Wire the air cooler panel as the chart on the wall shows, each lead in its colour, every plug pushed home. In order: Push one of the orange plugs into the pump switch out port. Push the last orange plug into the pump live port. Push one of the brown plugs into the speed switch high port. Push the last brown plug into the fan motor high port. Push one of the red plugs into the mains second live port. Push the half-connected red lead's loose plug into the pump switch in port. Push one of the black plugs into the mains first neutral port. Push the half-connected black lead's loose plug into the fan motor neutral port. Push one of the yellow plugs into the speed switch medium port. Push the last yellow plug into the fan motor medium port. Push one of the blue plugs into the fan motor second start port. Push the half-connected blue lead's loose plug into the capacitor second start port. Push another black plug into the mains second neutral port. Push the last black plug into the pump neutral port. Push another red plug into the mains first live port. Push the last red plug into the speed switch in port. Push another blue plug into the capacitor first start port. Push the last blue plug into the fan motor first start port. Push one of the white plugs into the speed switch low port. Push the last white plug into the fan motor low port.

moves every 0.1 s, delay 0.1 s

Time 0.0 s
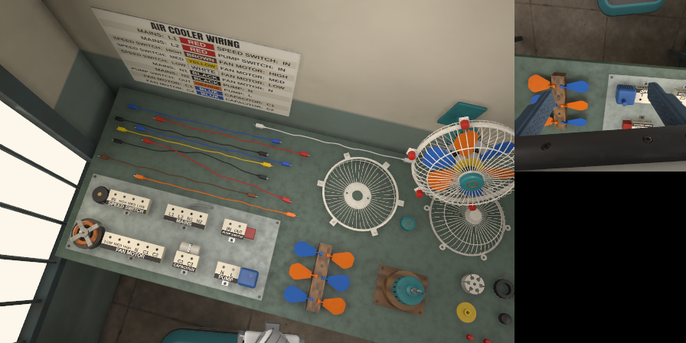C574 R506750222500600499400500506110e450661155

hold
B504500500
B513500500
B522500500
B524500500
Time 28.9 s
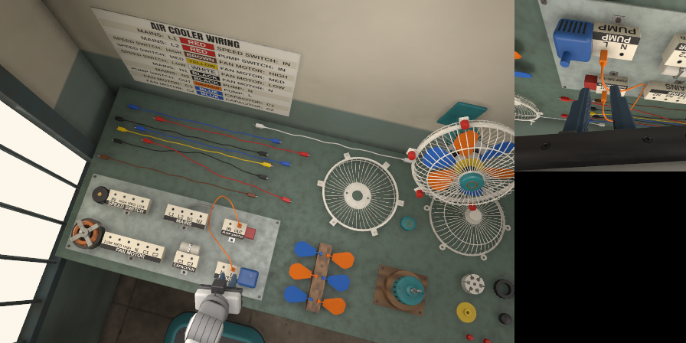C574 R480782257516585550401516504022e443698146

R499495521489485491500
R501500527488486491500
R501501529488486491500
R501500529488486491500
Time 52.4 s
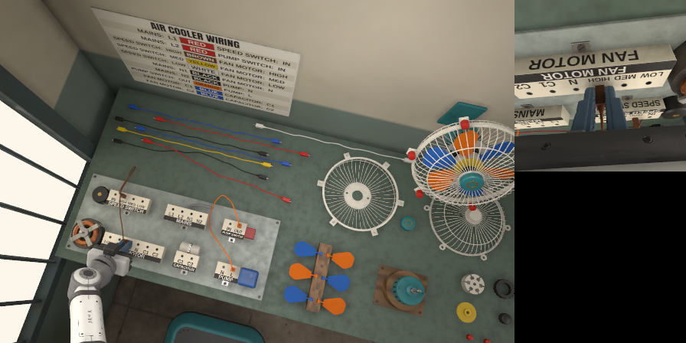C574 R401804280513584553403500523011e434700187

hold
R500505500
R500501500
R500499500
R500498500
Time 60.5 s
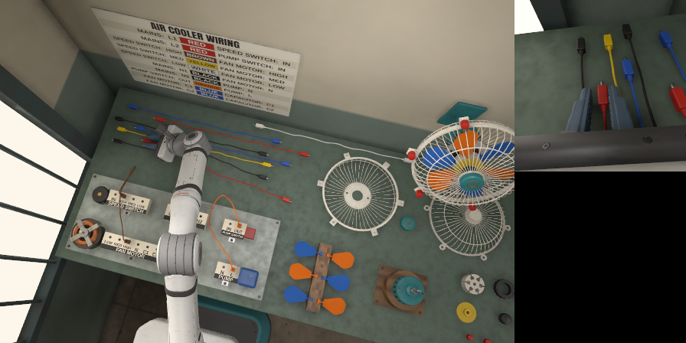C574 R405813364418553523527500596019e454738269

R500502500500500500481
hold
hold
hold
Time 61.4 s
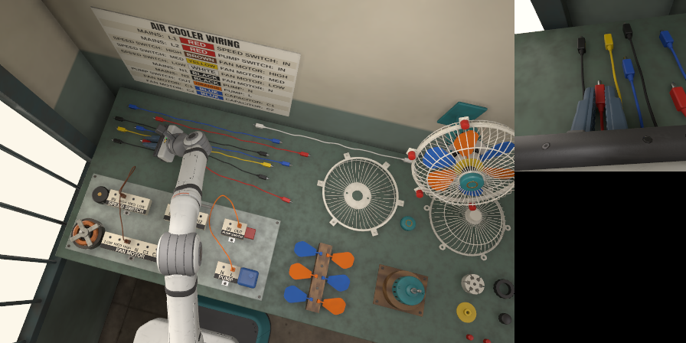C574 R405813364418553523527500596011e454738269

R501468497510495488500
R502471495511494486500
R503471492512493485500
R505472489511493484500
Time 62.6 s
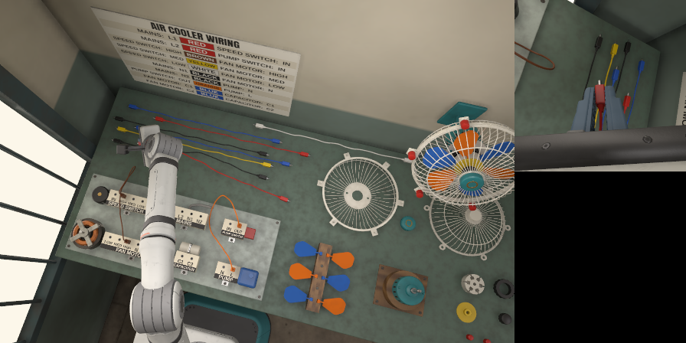C574 R412780351450580534488455589011e449711239

R516499469505491482500
R515500468505491482500
R515500468505491483500
R515501469505490483500
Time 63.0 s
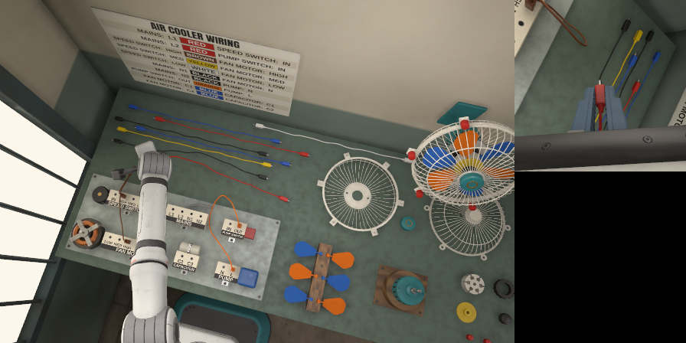C574 R419779337469588537464453581011e449704226

R515501470505490483500
R514500470505489483500
R515499469505489484500
R515500469505489484500
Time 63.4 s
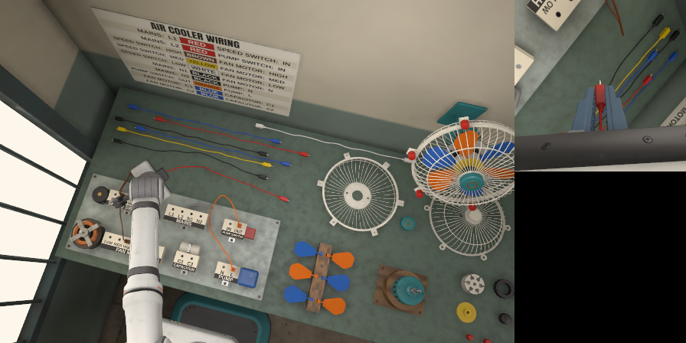C574 R425779325485590541442458570011e450700213

R515500469505488484500
R514500470505488484500
R515500470505488485500
R514501470504488485500
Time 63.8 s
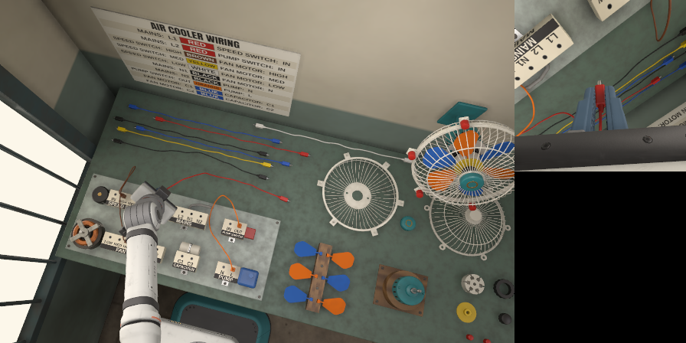C574 R431779314496589546426467558011e452697199

R514504471504487485500
R513511475502487485500
R510519480500487485500
R506526488498487485500
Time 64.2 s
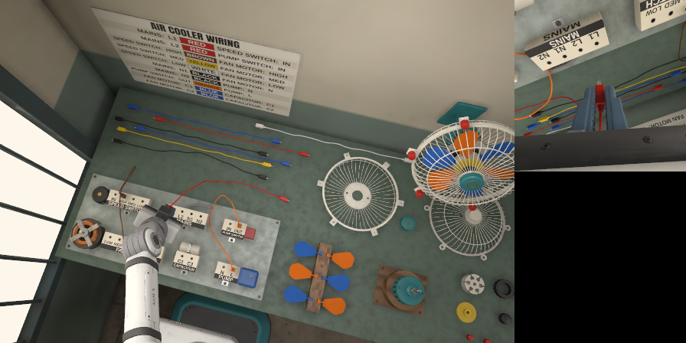C574 R437781301506585552410483539011e454696187

R503529495497487487500
R501530499498492492500
R500527501
R500517500
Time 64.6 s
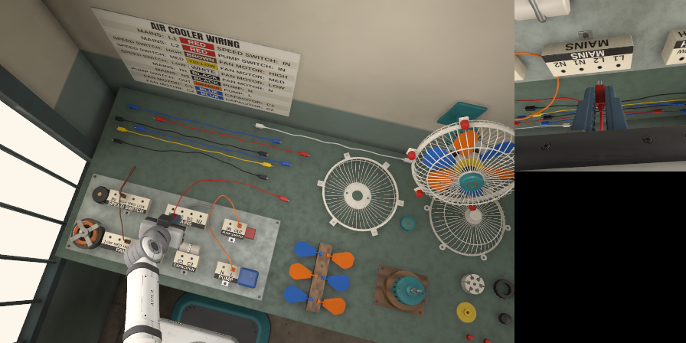C574 R439792298513585551403500524011e453696190

hold
R500500500
hold
hold
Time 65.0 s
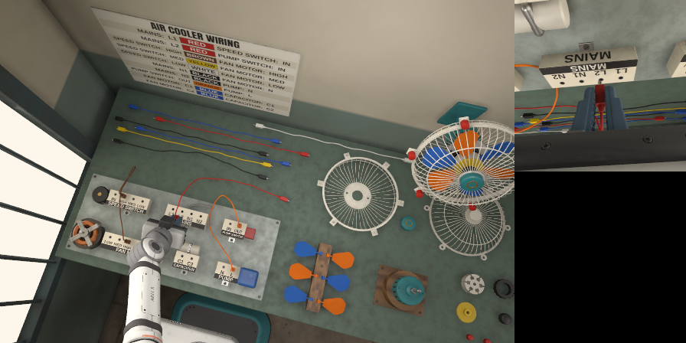C574 R439797298513585552403500524011e453696193

hold
R500506502
R501513504
R502513506
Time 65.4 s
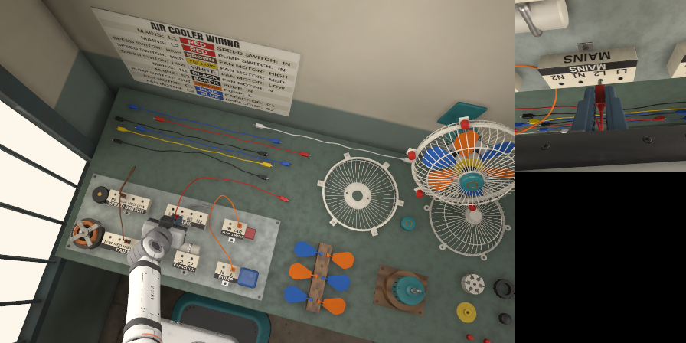C574 R439798298513585552403500524011e452696194

R502508508
R503503510
R503501512
R503501510
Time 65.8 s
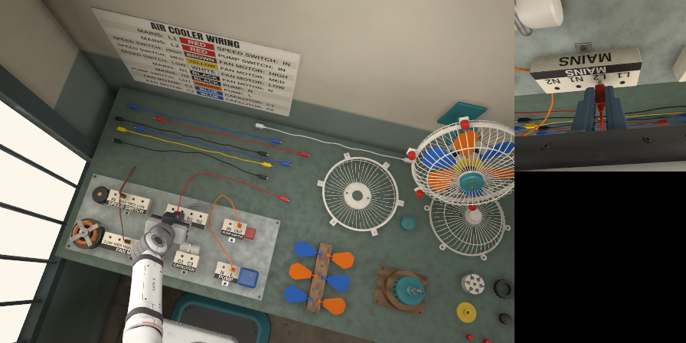C574 R440801302513585551403500524011e451697199

R501502506
R500506502
R500509500
R500512500
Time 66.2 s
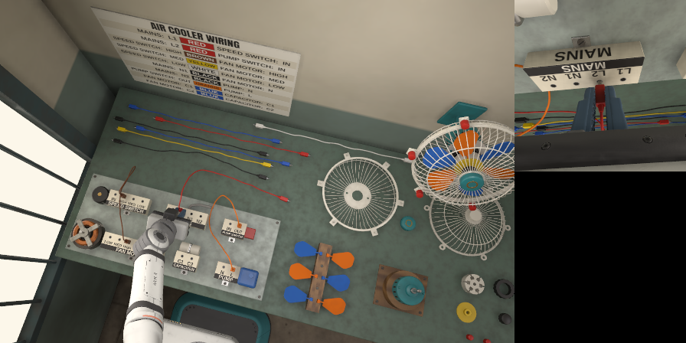C574 R440802304513585552403500524011e451697202

R500515500
R500514500
hold
hold
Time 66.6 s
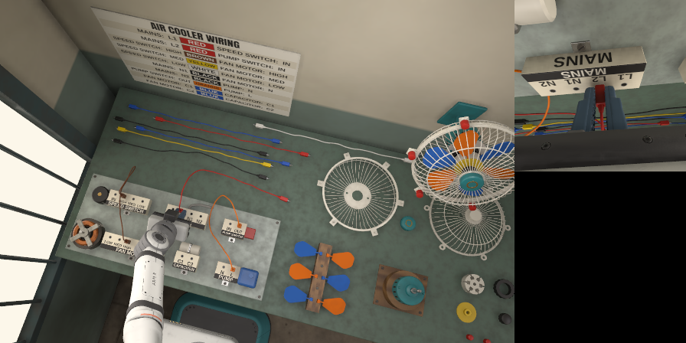C574 R440804304513584553403500524011e450697203

R500505500
R500501500
R500499500
R500498500
hold
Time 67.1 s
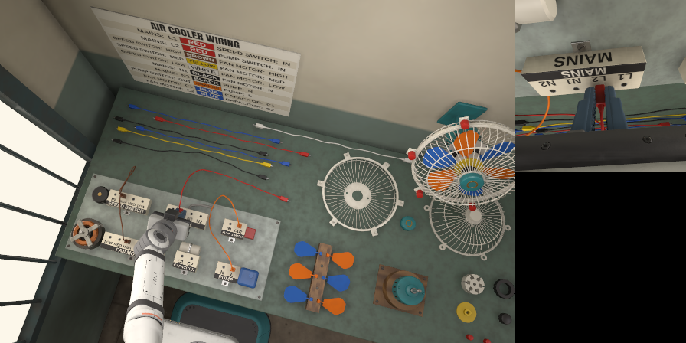C574 R440804304513585552403500524011e450697203

hold
R500498499500500500510
R500498499500500500507
hold
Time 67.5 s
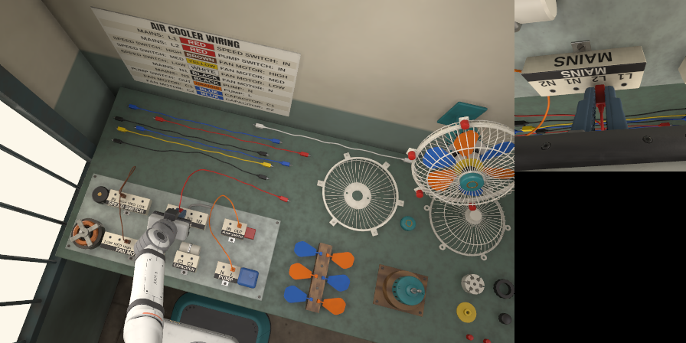C574 R440804304513585551403500524011e450697203

hold
R500498499500500500503
R498485492
R496472486500499499500
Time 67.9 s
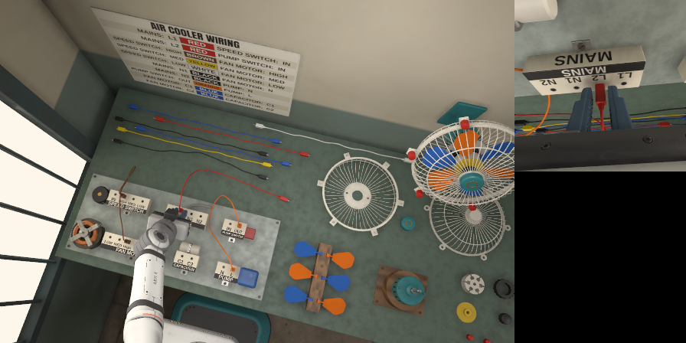C574 R440803304513585551403500524020e451697202

R496465485501495496500
R497466489501490492500
R499468494501487489500
R501469498501486487500
